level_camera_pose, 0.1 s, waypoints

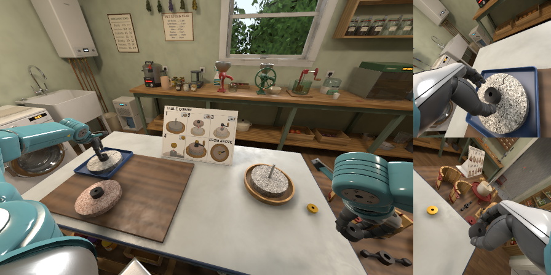R 365 384 160, 0 100 0, 99 0 -11, 33, tips 15 22 124, 23 70 125, 6 71 125. L -550 462 551, 0 100 0, 56 0 -83, 58, tips 16 -10 124, 24 -83 126, 6 -84 125. Base. Head 32 34. Camera 562, 0 56 83, 100 0 0
R591596290500600500599500489033t500500500i500500500m500500500 L363615388500600500556500417058t500500500i500500500m500500500 B500500500 E500500

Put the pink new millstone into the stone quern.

R591596290500600500599500488019t502531490i499483495m500484494 L368611376500600500556500417058t500501500 B500499500 E499500
